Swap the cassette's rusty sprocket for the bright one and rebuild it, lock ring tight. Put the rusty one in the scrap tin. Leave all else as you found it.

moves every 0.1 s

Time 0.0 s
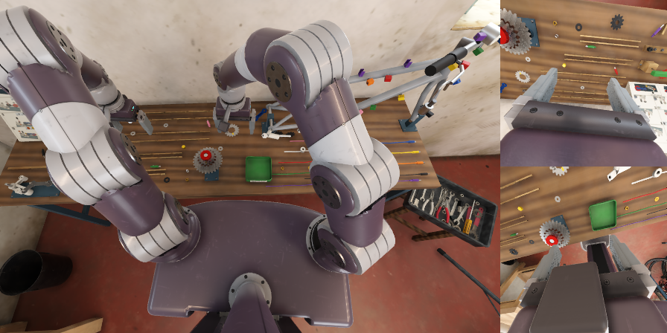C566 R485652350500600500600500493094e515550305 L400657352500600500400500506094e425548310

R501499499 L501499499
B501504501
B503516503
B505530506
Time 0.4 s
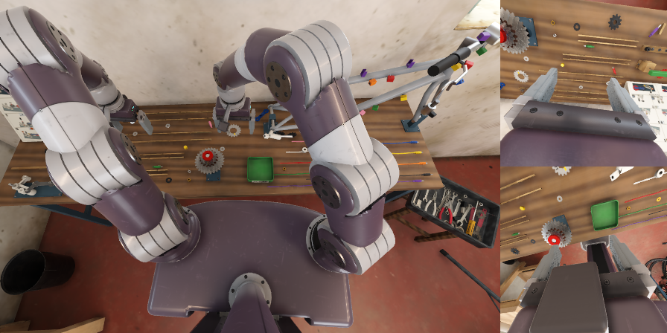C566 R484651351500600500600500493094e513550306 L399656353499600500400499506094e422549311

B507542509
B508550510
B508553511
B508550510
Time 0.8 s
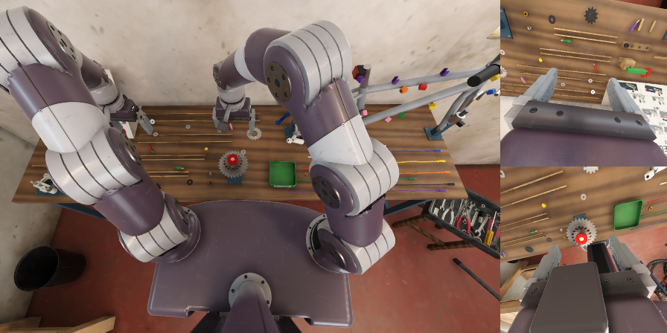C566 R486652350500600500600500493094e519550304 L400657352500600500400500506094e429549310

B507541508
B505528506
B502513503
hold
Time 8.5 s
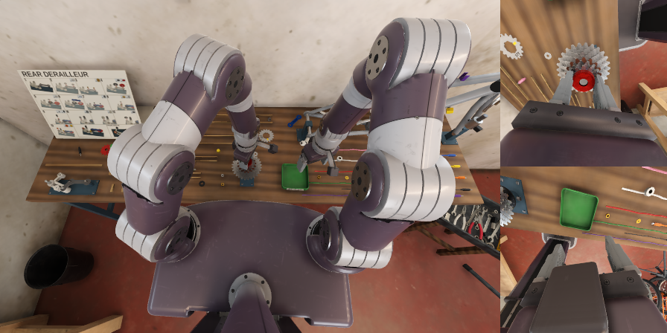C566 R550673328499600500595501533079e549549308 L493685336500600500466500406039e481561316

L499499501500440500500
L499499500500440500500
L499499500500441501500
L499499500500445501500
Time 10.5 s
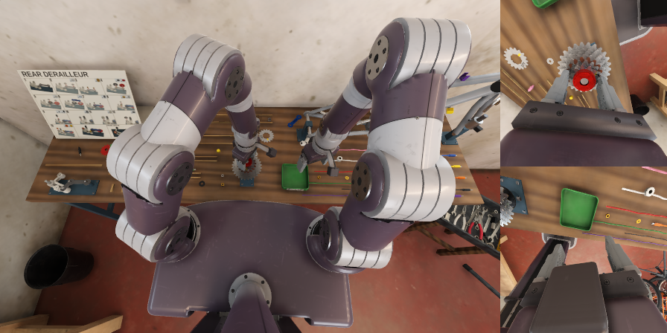C566 R550673328499600500595501533079e549549308 L493685336500600501441500419053e481561315

L499499499499561500500
Re500500499 L499499499500561500500e502499504
L499500499500560500500
L500500499500561500500
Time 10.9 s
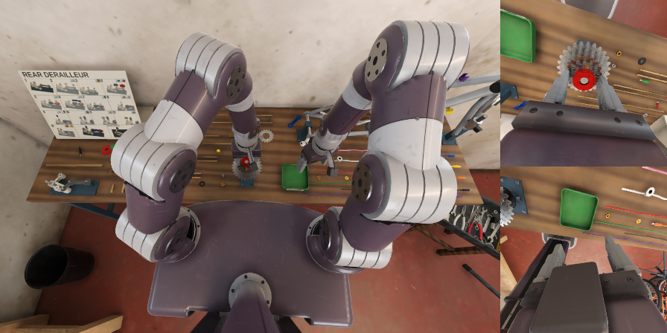C566 R550674328499600500595501533079e549550307 L493685336500600500400500495053e482561316

L499500499500561500500
L499499499500561500500
L499499499500561500500
L500499499500561500500
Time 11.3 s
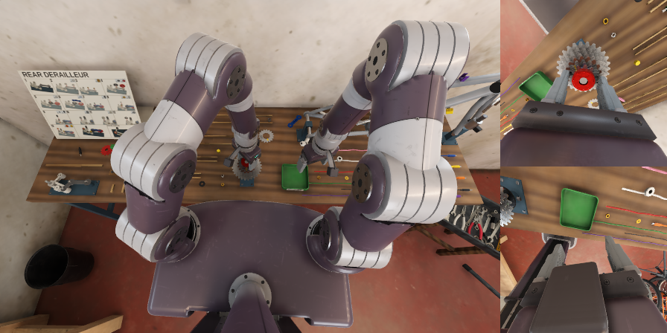C566 R550674328499600500595501533079e549550307 L493685336500600500443500582053e482561316

L500499499500561500500
L499499499500561500500
L499499499500561500500
L499500499500561500500
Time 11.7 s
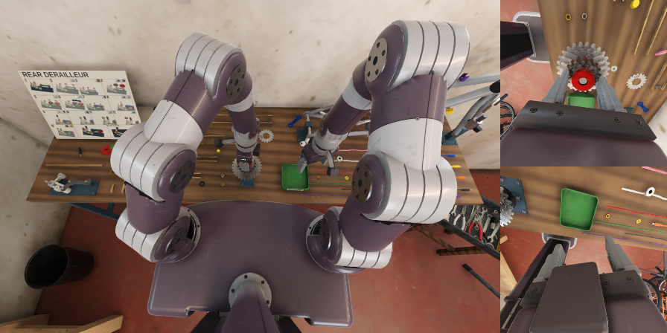C566 R550674328499600500595501533079e549550307 L493685336500600500529500596053e482561316

L500500499500561500500
L500499499500561500500
L499499499500547500474
L499499499500523500500
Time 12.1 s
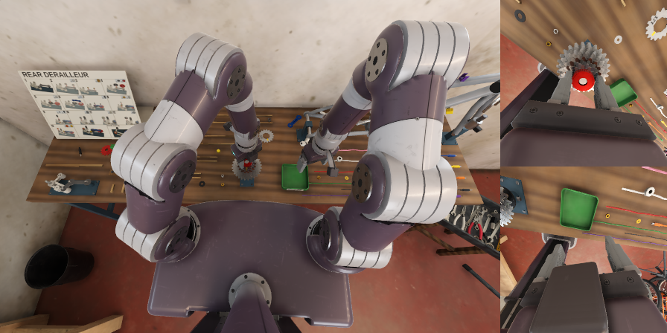C566 R550674328499600500595501533079e549550307 L493685336499600500587501550040e482561316

hold
hold
L500499500501487499500
L500499500501463499500
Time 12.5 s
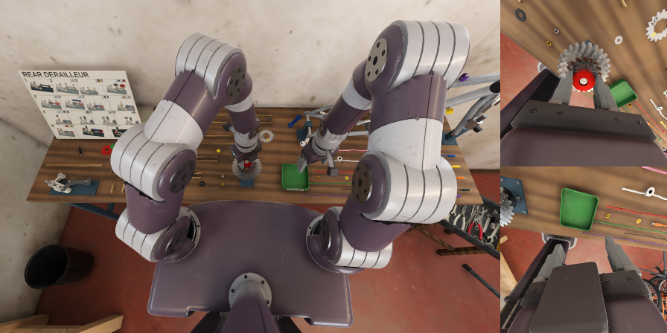C566 R550674328499600500595501533079e549550308 L493685336500600500580500560040e482561316

L500499500500445500500
L500499500500439500500
L500499500501439500500
L500499500500439500500
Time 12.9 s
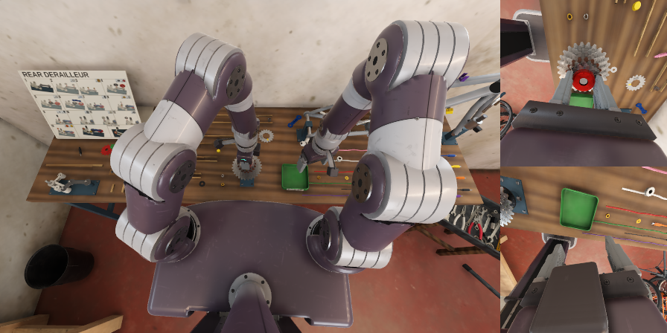C566 R550674328499600500595501533079e549550308 L493685336500600500504500600040e482561316

L500499500500439500500
L500499500501438500500
L500499500501438500500
L500499500500439500500
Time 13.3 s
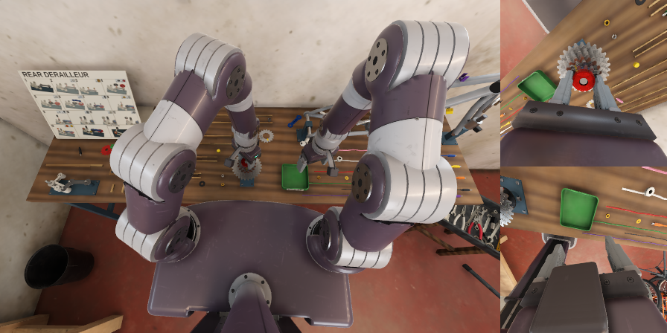C566 R550674328499600500595501533079e549550308 L493685336500600500424500565040e482561316

L500499500501439500500
L500499500501439500500
L500499500500439500500
L500499500500439500500
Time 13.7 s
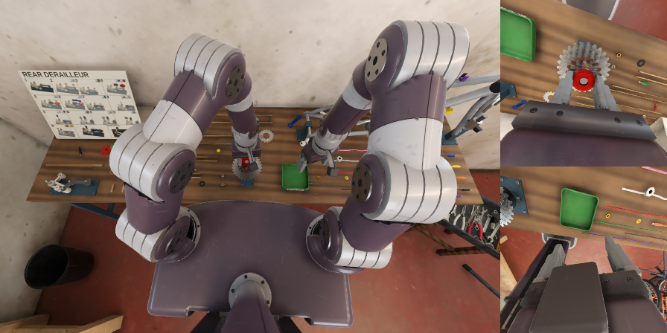C566 R550674328499600500595501533079e549550308 L493685336500600500402500482040e481561316

L500499500500439500500
L500499500500439501500
L500499500500439501500
L500499500500439501500
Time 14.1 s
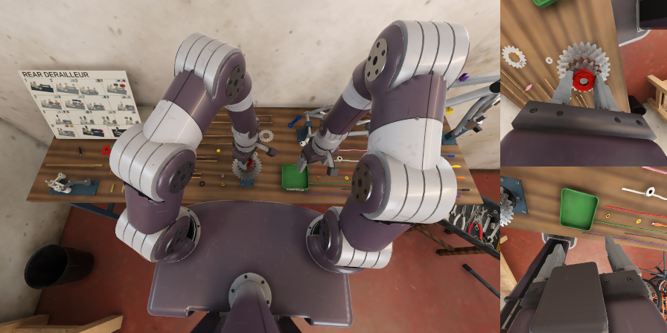C566 R550674328499600500595501533079e549550308 L493685336500600500453500412040e481561316

L500499500500439500500
L500499500500439500500
L500499500500439500500
L500499500500439501500
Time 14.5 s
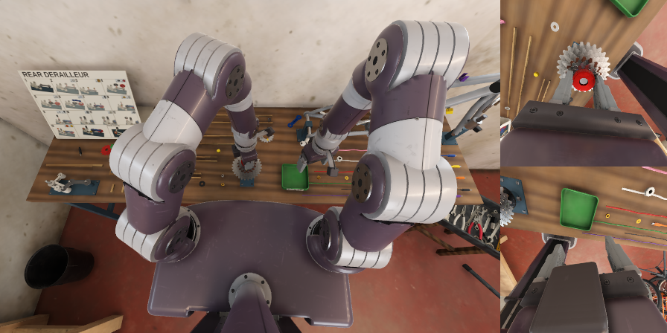C566 R550674328499600500595501533079e549550308 L493685336500600500540500408040e481561316

L500499500500452501500
L500499500501476500500
hold
hold
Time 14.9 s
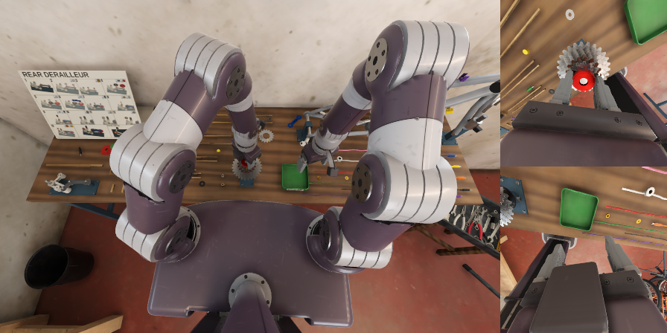C566 R550674328499600500595501533079e549550308 L493685336500600500567500426040e482561316

hold
L500499500501500500513
hold
hold
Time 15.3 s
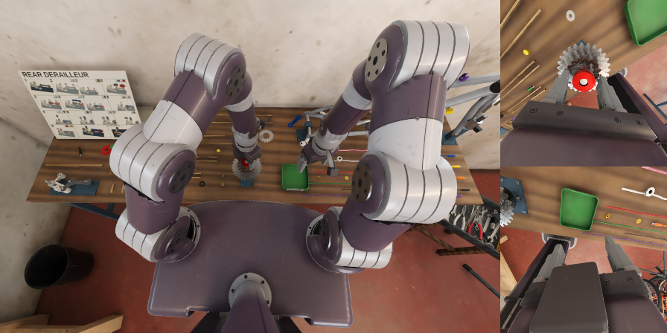C566 R550674328499600500595501533079e548550307 L493685336500600500567500426053e481561316

hold
L499499499500514500500
L499499499500537500500
L500500499500554500500
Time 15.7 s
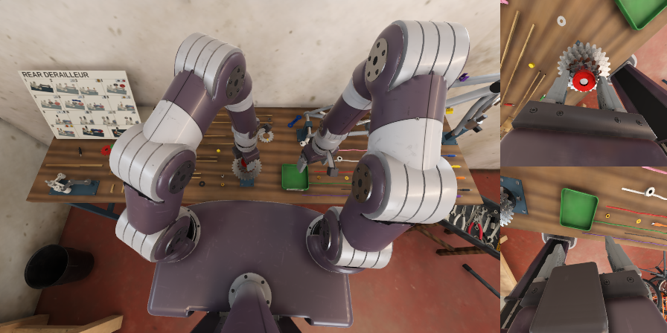C566 R550674328499600500595501533079e549550307 L493685336500600500538500407053e481561316

L500500499500561500500
L500499499500561500500
L499499499500561500500
L499499499499561500500
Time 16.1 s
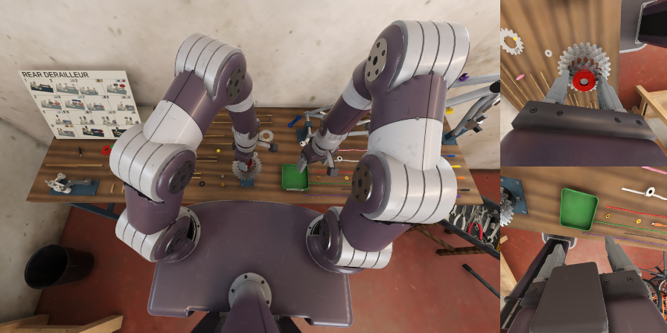C566 R550674328499600500595501533079e548550307 L493685336500600500450500413053e482561316

L499499499499561500500
L500499499500561500500
L500500499500561500500
L499500499500561500500
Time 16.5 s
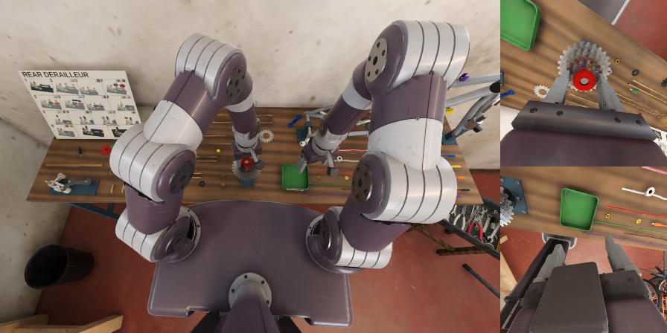C566 R550674328499600500595501533079e549550307 L494685336500600500401500485053e482561316

L499499499500561500500
L499499499500561500500
L500499499500560500500
L500499499499560500500
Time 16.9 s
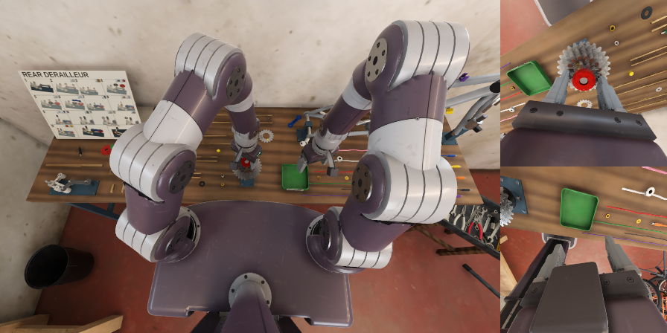C566 R550674328499600500595501533079e549550307 L494685336500600500426500567053e482561316

L499499499499561500500
L499500499500561500500
L499500499500561500500
L500499499500561500500
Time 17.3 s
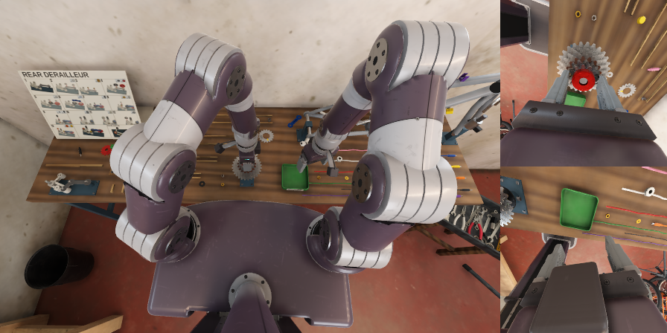C566 R550674328499600500595501533079e549550307 L493685336500600500507500600053e482561316

L500499500500561500500
L499499500500561499500
L499499499500561499500
L499499499500547500474
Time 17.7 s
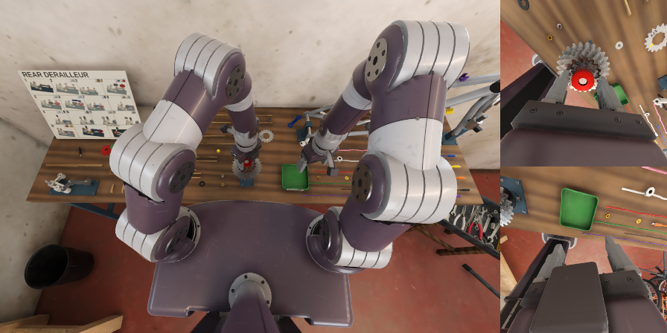C566 R550674328499600500595501533079e549550307 L493685336500600500581500558053e481561316

L499499499501524500500
hold
hold
L500499500500486500500
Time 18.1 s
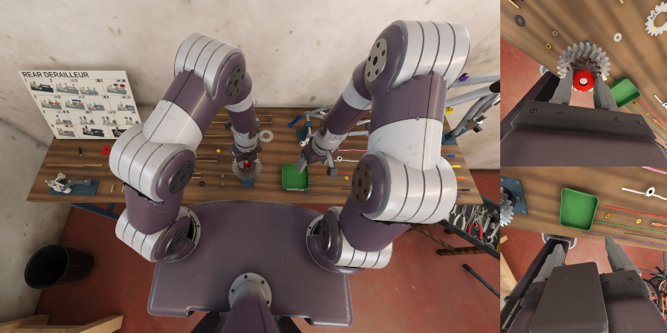C566 R550674328499600500595501533079e549550307 L493685336500600500587500550040e481561316

L500499500500462500500
L500499500501445500500
L500499500501440500500
L500499500500439500500
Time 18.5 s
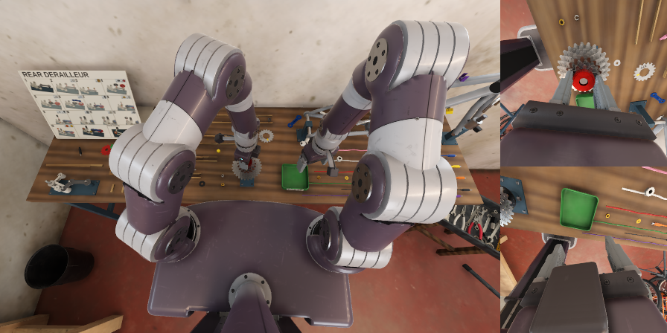C566 R550674328499600500595501533079e549550308 L493685336499600500537500593040e481561316

L500499500500439500500
L500499500501439500500
L500499500501439500500
L500499500501439500500
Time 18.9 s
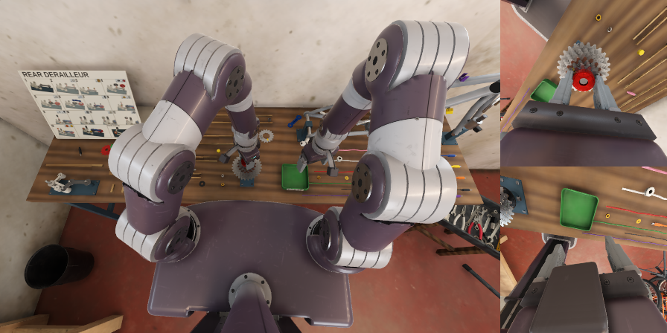C566 R550674328499600500595501533079e549550308 L493685336500600500441500581040e481561316

L500499500501439500500
L500499500501439500500
L500499500501439500500
L500499500501438501500
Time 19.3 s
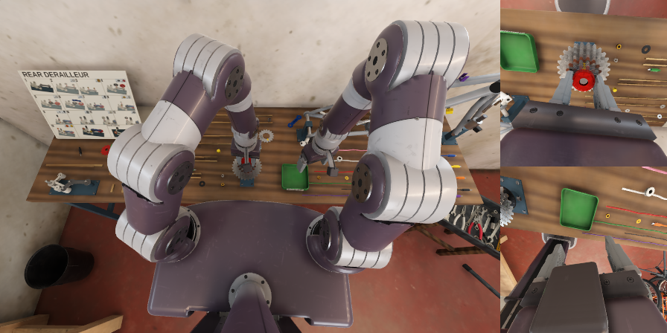C566 R550674328499600500595501533079e549550308 L493685336500600500400500504040e481561316

L500499500500439501500
L500499500500439500500
L500499500500439500500
L500499500501439501500
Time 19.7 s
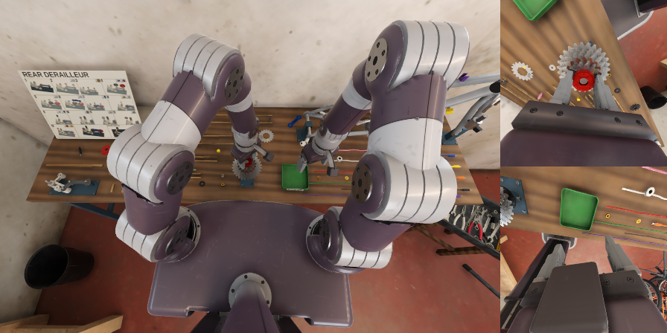C566 R550674328499600500595501533079e549550308 L493685336500600500435500424040e481561316

L500499500500439501500
L500499500500439500500
L500499500500439500500
L500499500500439500500
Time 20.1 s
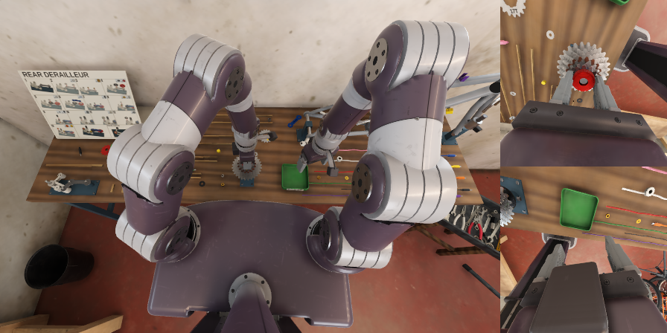C566 R550674328499600500595501533079e549550308 L493685336500600500507500400040e481561316

L500499500501439500500
L500499500501452500500
L500499500500476500500
hold
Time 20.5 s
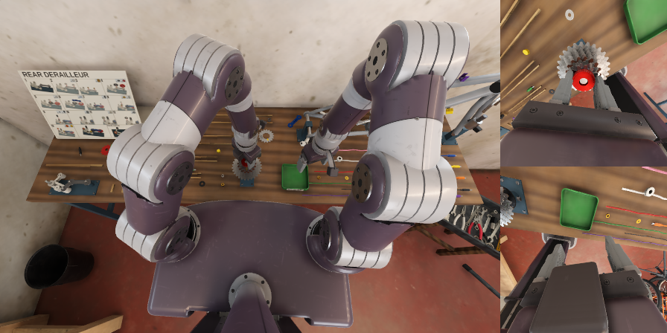C566 R550674328499600500595501533079e549550308 L493685336500600499567500426040e481561316

L500499500501499500500
hold
hold
hold
L500499500501501500513
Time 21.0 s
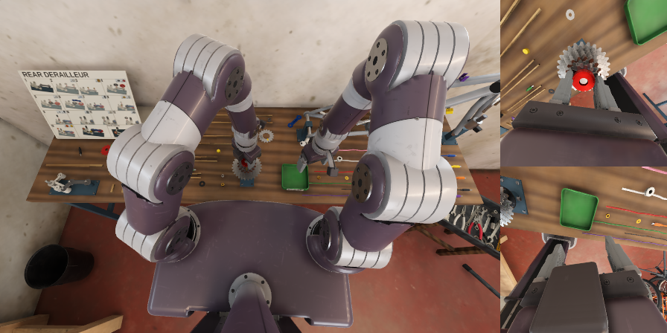C566 R550674328499600500595501533079e549550308 L493685336500600500568500426040e481561316

hold
hold
hold
L499500498500513500500
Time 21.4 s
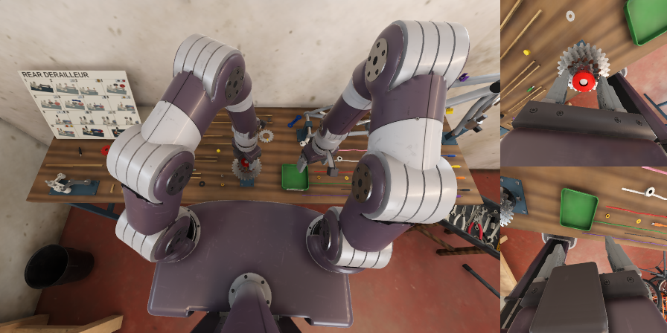C566 R550674328499600500595501533079e548550307 L493685336500600500567500426053e481561315

L499500499500535500500
L499500499500551500500
L499499499500557500500
L500499499500557500500
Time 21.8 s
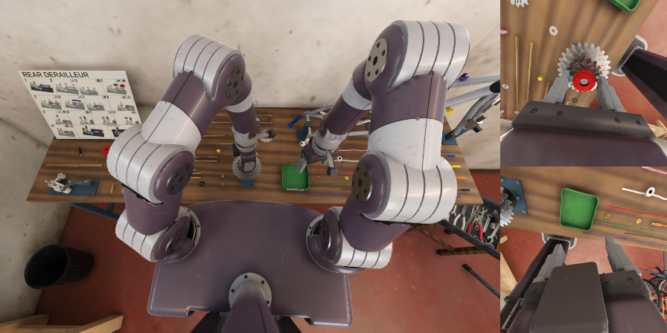C566 R550674328499600500595501533079e549550307 L493685336500600500509500400053e481561315

L500499499500557500500
L499499499499557500500
L499499499499557500500
L500500499500557500500
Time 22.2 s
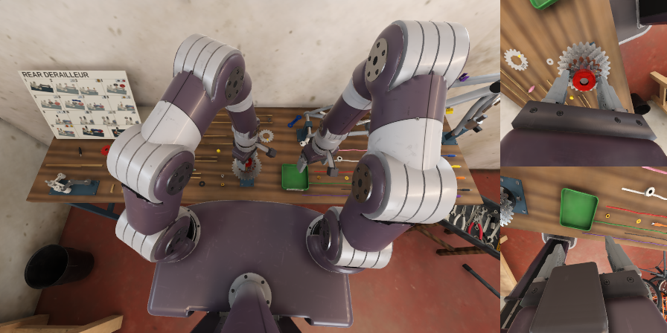C566 R550674328499600500595501533079e549550307 L493685336500600500432500427053e481561316

L500500499500557500500
L499499499500558500500
L499499499500558499500
L499499499500557500500
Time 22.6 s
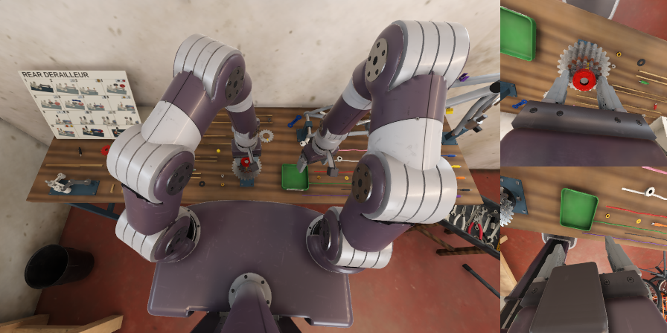C566 R550674328499600500595501533079e548550307 L493685336500600500400500503053e481561315

L499499499500557500500
L500499499500557500500
L500499499500557500500
L499500499500557500500
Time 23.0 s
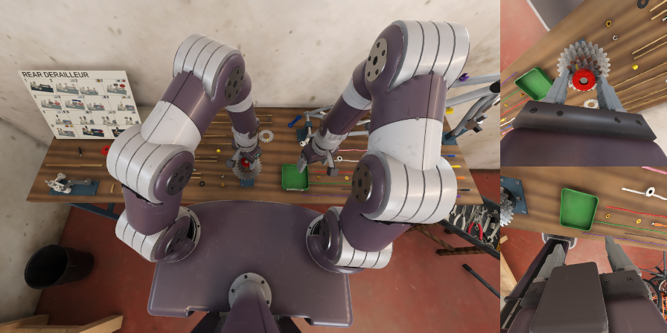C566 R550674328499600500595501533079e549550307 L494685336500600500436500577053e481561315

L499500499500557500500
L499499499500557500500
L500499499500557500500
Re500500499 L500499499500557500500e502499503
